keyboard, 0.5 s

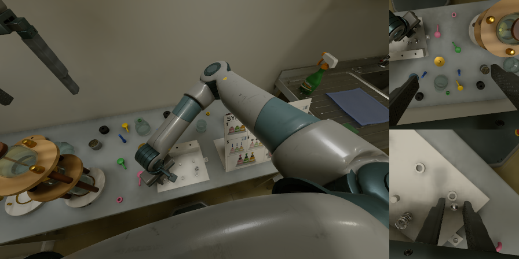R -141 668 178, 0 100 0, -69 0 -73, 32. L -352 209 247, 0 100 0, -97 0 -26, 128. Base. Head -15 55. Camera 1489, 0 82 57, 100 0 0

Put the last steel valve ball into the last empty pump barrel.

R> x22
